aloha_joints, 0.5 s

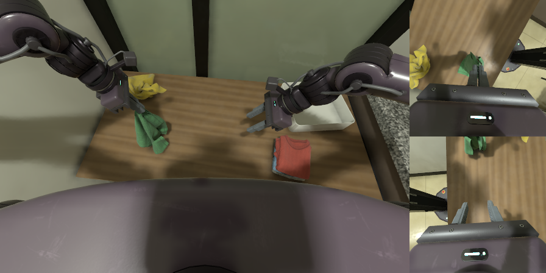R joints 108 73 -117 127 -50 15 61, 393 -151 258, 5 54 -84, 100 -9 0, 45. L joints 109 68 -103 124 -73 14 73, 416 201 302, 7 -30 -95, -97 -26 1, 2. Torso joints 812. Base. Head 0 64. Camera 117 0 722, 43 0 -90, 0 -100 0
[1.900, 1.190, -1.798, 2.157, -1.268, 0.249, 1.275, 0.02, 1.877, 1.266, -2.040, 2.214, -0.874, 0.255, 1.071, 0.41, 0.812, 0.000, 0.000, 0.000, 0.002, 1.118]

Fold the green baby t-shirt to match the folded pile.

[1.949, 1.146, -1.684, 2.122, -1.250, 0.420, 1.275, 0.00, 1.814, 1.348, -2.047, 2.198, -0.745, 0.318, 1.012, 0.41, 0.812, 0.000, 0.000, 0.000, 0.002, 1.118]
